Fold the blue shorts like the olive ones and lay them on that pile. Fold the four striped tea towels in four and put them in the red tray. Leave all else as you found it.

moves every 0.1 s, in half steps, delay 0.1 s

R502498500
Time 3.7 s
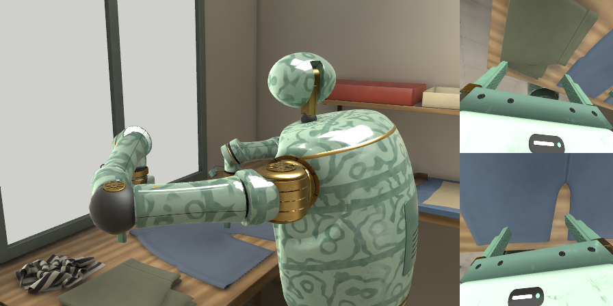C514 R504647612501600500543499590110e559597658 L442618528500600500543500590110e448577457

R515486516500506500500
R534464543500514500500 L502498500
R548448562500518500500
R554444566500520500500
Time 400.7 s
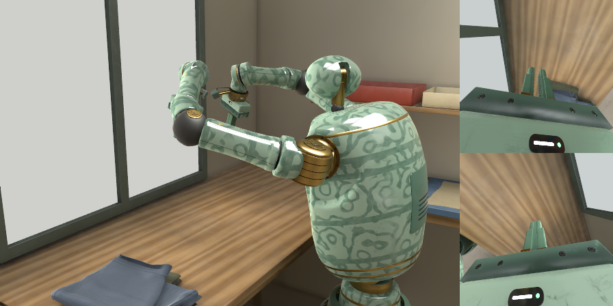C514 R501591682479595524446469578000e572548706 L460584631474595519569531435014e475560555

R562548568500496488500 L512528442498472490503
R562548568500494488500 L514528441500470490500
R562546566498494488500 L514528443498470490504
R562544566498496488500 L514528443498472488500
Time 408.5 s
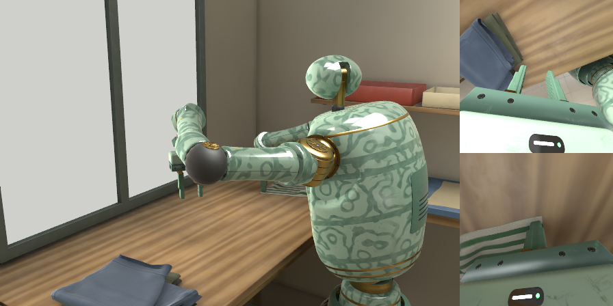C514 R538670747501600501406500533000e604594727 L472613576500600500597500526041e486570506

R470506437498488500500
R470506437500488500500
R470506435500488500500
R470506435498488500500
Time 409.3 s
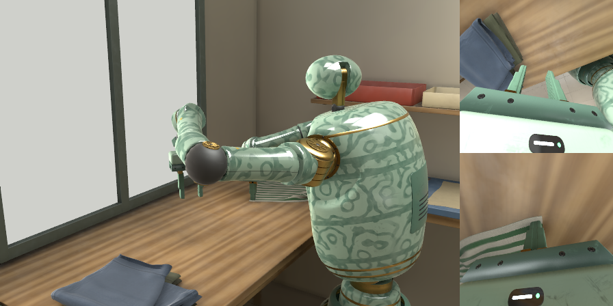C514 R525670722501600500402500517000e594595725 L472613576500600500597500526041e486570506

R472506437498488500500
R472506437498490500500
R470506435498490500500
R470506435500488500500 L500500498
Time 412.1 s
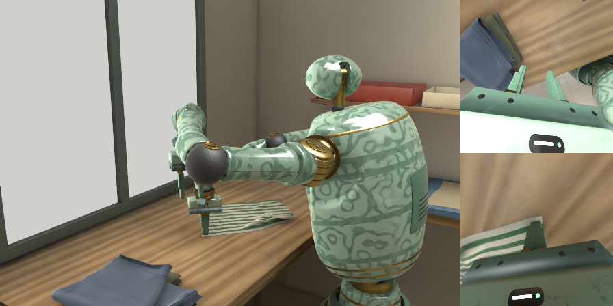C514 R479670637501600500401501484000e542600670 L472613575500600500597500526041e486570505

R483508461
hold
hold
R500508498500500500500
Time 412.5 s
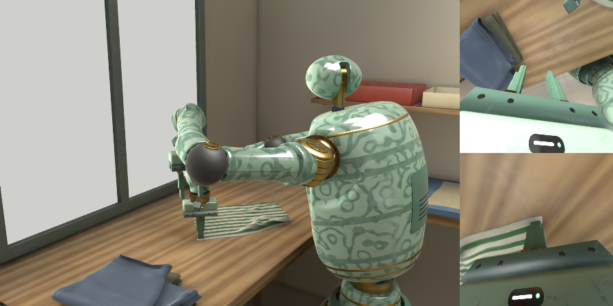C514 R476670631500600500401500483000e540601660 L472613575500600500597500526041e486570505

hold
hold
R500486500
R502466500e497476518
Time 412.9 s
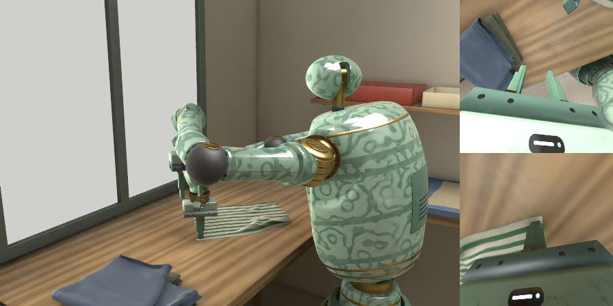C514 R476670631501600500401501483000e540601659 L472613575500600500597500526041e486570505

R502450502
R506446508500500500510 L504498502
R513452536500498500507 L508500512
R522458563 L515500523
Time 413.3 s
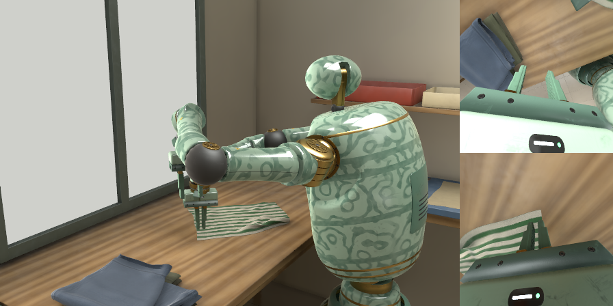C514 R476660632500600500401500483007e540595664 L472613576500600500597500526041e486570505

R527460577500498500506 L521500531500498500500
R529460577500498498510 L521500531
R529460577500498498500 L519502529
R529460579500498498504e532470571 L519502529
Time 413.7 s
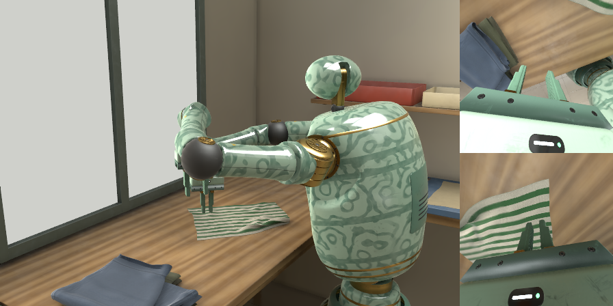C514 R482652648500600500402500481014e544590681 L476613582500600500596500527041e484568510

R527460579500498500500 L519502531500498500500
R527460577500498500505 L519500529
R529460575500498498500 L519500529
R529460577500496498505 L521502529
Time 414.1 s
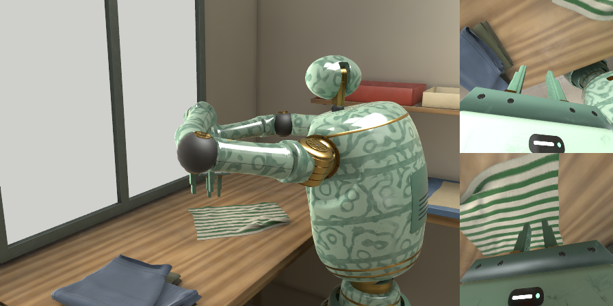C514 R487643664500600500402500480023e551585695 L480614588500600499596500528041e481566516

R527460577 L521502529502498500500
R525462575 L521502533
R520470561 L532508549
R516480547500498500504 L540514565
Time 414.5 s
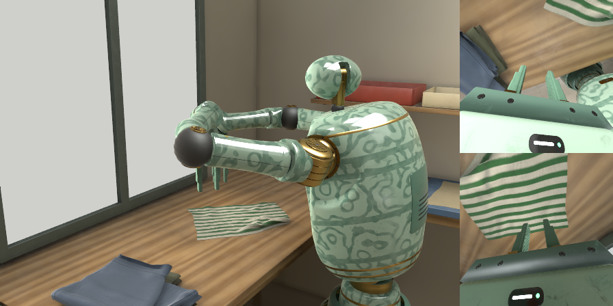C514 R493635680500600500402500478028e559581705 L485614595500600500596500529041e479564522

R511486540 L547518574
R509486538 L547518574
R509486538 L549518574
R509486538500498498504 L547518574
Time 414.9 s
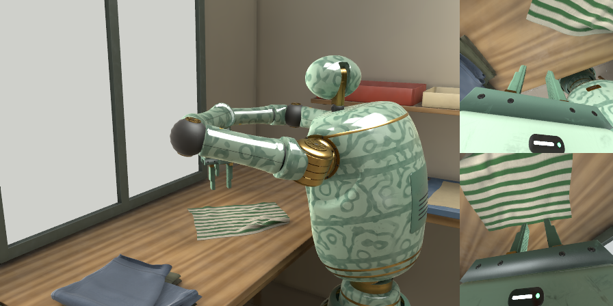C514 R495632689500600500403500477032e564579709 L494618611500600500596500529041e475562539

R509484538 L549518576500502500500
R509484538 L547518576
R509486538 L547518576
R509486536502500500505 L547518574
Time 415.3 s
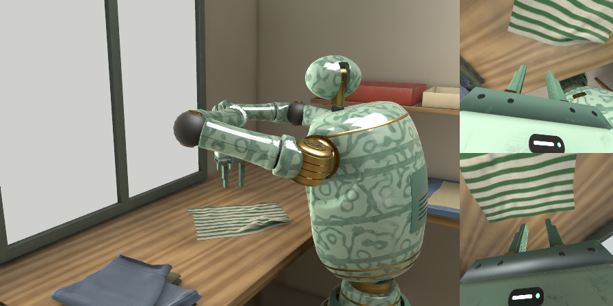C514 R497629697501600499403500476036e567578712 L504622627500600499596500528041e475561559

R509486538502498500500 L547518572
R509486536 L544518570
R507490522 L528512545
L511504516
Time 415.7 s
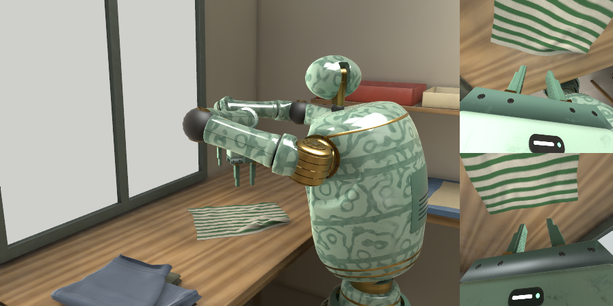C514 R499627704501600500403501476041e569577714 L514626642500600499596500528041e479562577

R500498498
hold
hold
hold
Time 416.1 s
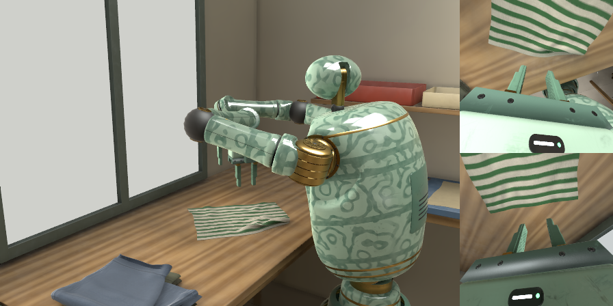C514 R499627705501600500403501476041e570577714 L514626642500600499596500528041e480563579

R502500500
hold
hold
R502498500
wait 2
R506532498500502502500 L502530498
R510566498 L504564496500498500500
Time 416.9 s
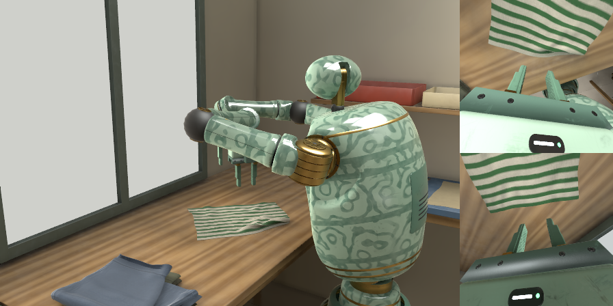C514 R499627705501600500403501476041e570577714 L514626642500600500596500528041e480563579

R512584498498504500500 L504580494500496500500
R512582498 L504576494502494500500
R512582496500504500500e508540504 L506576494502494500500
R512582496 L506578494500496500497
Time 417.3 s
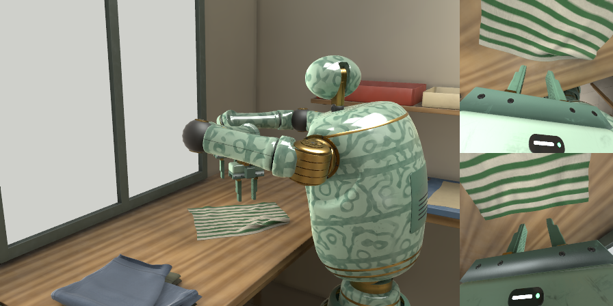C514 R501642704500600500402500478041e572586716 L514641641500600500595500531041e479572580

R512580498500504500500 L504578494500496500500e498560502
R512576498 L504572494500496500500e500558500
R508546498 L504544496
R504516498
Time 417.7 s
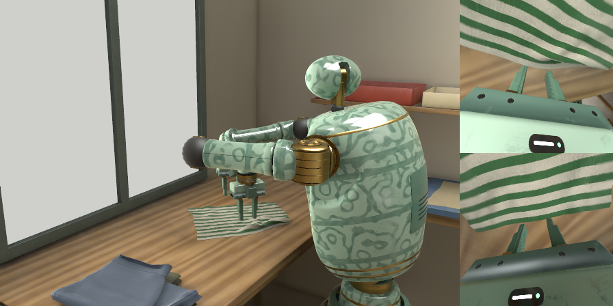C514 R503659704501600500402501480041e574595716 L515658640501600500594500534038e478584581

hold
hold
hold
hold
R500508500 L500508500
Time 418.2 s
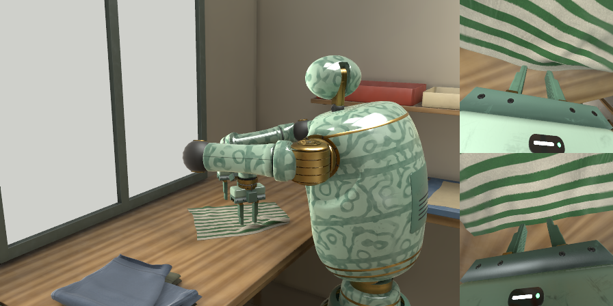C514 R504662704501600500402500480041e574596716 L515660640500600500594500534038e478585581

R500518500 L500518500
R500524498 L500524500
R500522500 L500522500
R502520500 L502522500
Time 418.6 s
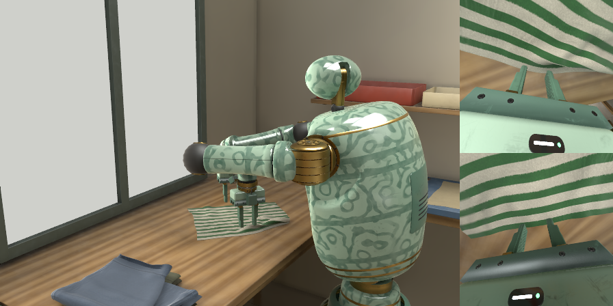C514 R504665704501600500402501480041e574598715 L515663640500600500594500534038e479588581

R502520498 L502522500
R500522498 L502522500
R500520500 L500520500
R500512500 L500512500
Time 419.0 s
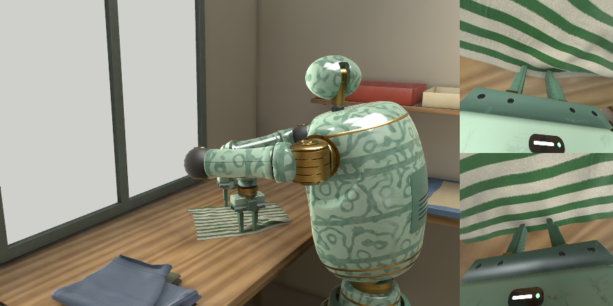C514 R504670704501600500402501480041e574601714 L515668641500600500594500534038e479591582

R502510500
L500506498
hold
R502510500500500500493 L500506500500498500495
hold
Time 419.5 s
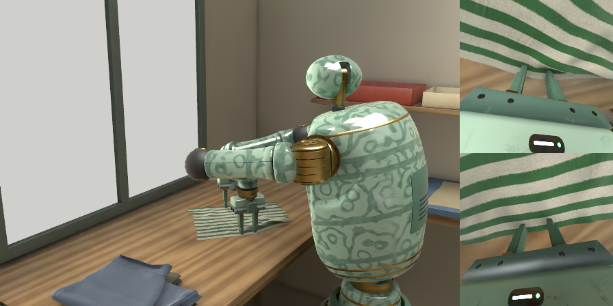C514 R504670704500600500402500480041e573601714 L515669641500600500594500534037e479592582

L500506498500500498500
hold
R502510500500500500494 L500506498500500498495
hold
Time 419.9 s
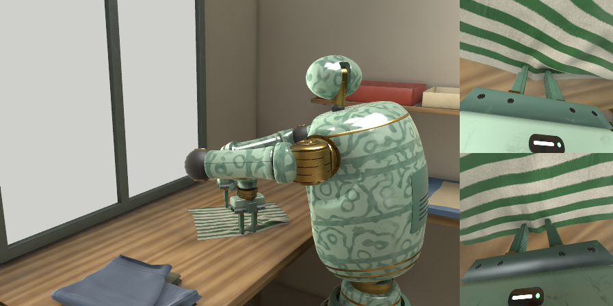C514 R504670704500600500402500480030e573601714 L515669641500600500594500534029e479592581

R502510500500502500494 L502506500500500500494
hold
R500510500500500500494 L502506500500500498495
hold
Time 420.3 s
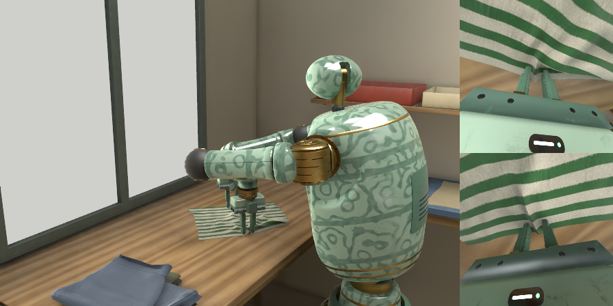C514 R504670704500600500402500481019e573601714 L515669641500600500594500534018e479592582

R502510500498500500494 L500506498500500498494
hold
hold
hold
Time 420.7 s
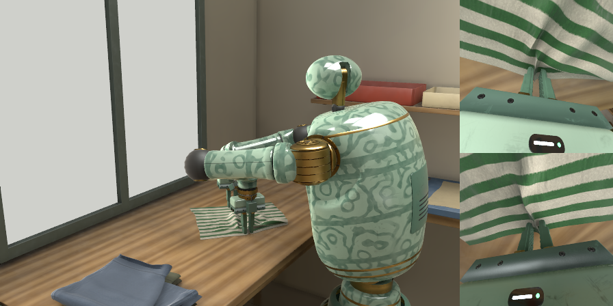C514 R504670704500600500402500481014e574601714 L515669641500600500594499534013e479592581

hold
R502510502500500500493 L500506500498500500494
R502510502500500500493 L500506500498500500494
L502506500500498500495
hold
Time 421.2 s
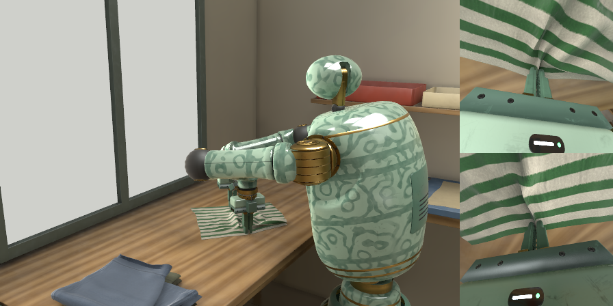C514 R504670704500600500402500480004e574601714 L515669641500600500594500534004e479592582

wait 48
R500504500 L500500500
R500498500 L500494500
R500492500 L500490500
R502488500500500500495 L502488498
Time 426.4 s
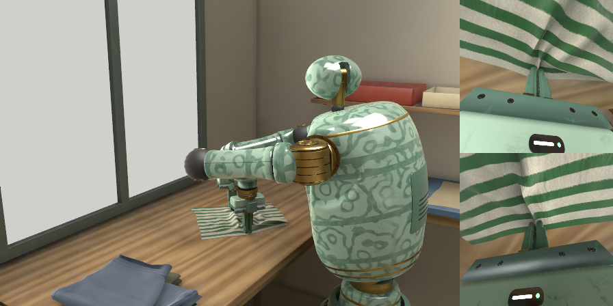C514 R504670704500600500402500481004e574601714 L515668641500600500594500535002e479592581

L502490498
L500496500
hold
hold
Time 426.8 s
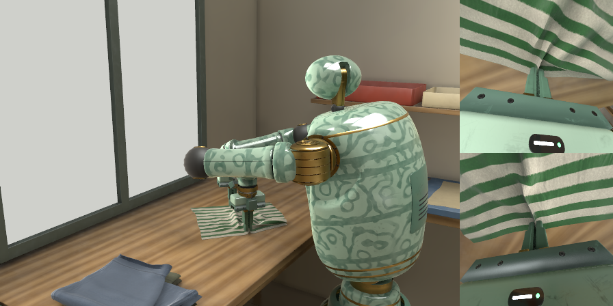C514 R504669704500600500402500481003e574600715 L515667641500600500594500535002e479590581

hold
hold
R504478502500502500500 L502480498500508500500
R506458504 L504458498500516500500
R506448504500504500500 L504448498500518500500
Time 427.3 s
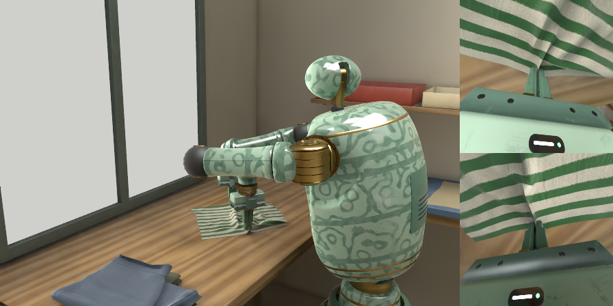C514 R504666704500600500402500481003e574600715 L515664641500600500595500531002e479590581

R506450502 L502450498500518500500
R504450502500504498500 L502452498500516500500
R508452502 L504450498500516500500
R518450499500502500500 L514448496500512500500
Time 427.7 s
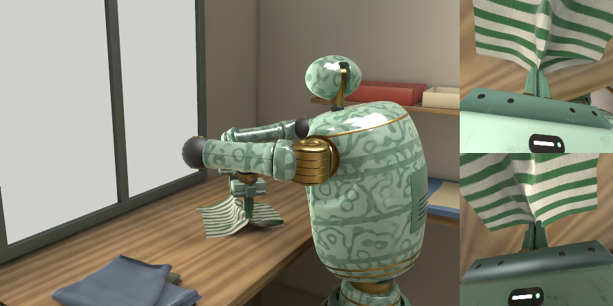C514 R505655705500600500401500484003e576594717 L516653640500600501598500519002e478583580

R530450497500504500500 L524450493498506500500
R536450497 L528450493498504500500
R536450497500504498500 L530450493
R536452495 L528452493500502500500
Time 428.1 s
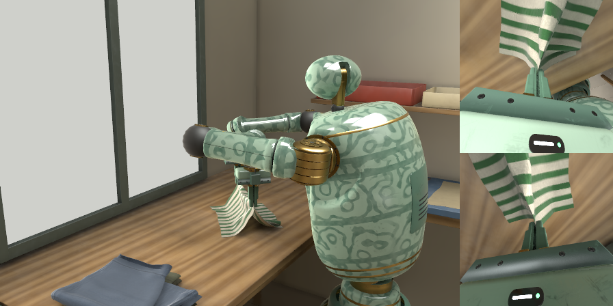C514 R511645704500600500401500486003e580588721 L520643639500600500599500514002e479574581

R536450495500504500500 L528450493500504500500
R536450495 L528450493
R538450495500504498500 L530450493500504500500
R536452495 L530452493
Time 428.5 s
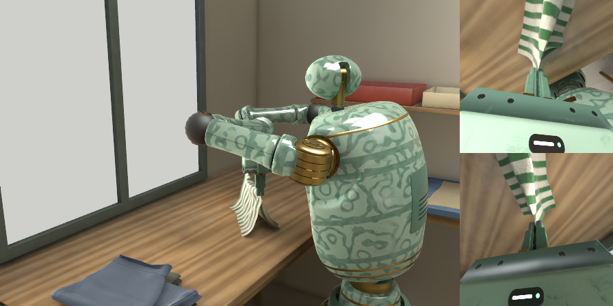C514 R518634703500600500401500488003e587581724 L526632637500600500599500512002e481566582

R536450495500502498500 L528452493500504498500e510468502
R536450495500504500500 L528450493e510472502
R534454495 L526452493500502500500
R522470497 L518470495
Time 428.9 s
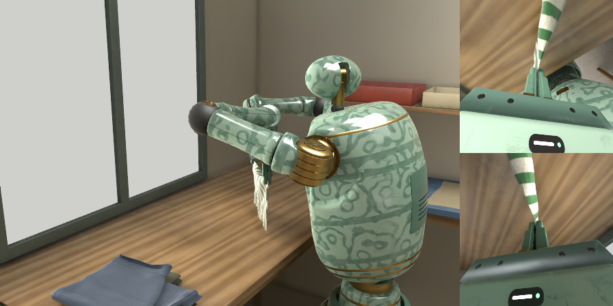C514 R526624702500600500400500491003e593575726 L532622636501600500600499510002e483558582

L506490498498502500500
L500500500
hold
hold
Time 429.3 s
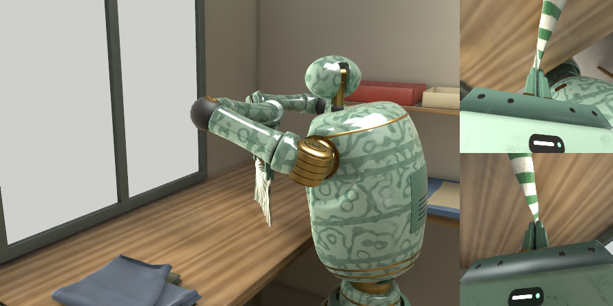C514 R527622702500600500400500491003e595573726 L533620636500600499600500509002e484555583

hold
hold
hold
hold
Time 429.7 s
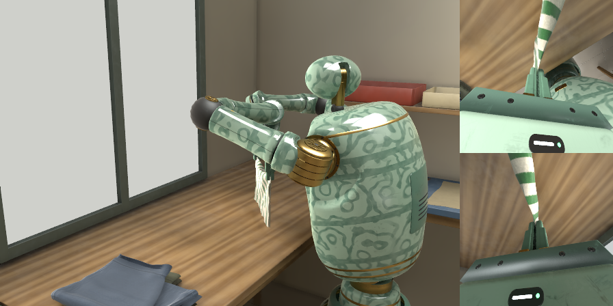C514 R527622702500600500400500491003e595573726 L533620636500600500600500509002e484555583

hold
hold
hold
hold
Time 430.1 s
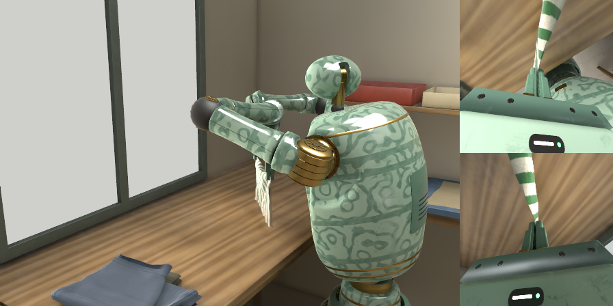C514 R527622702500600500400500491003e595573726 L533620636500600500600500509002e484555583

hold
hold
hold
hold
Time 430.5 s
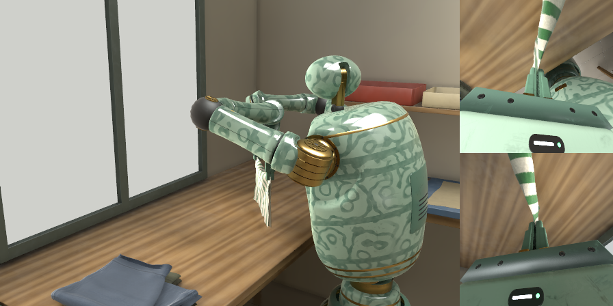C514 R527622702500600500400500491003e595573726 L533620636500600500600500509002e484555583

hold
hold
hold
hold
R492514498 L492514498
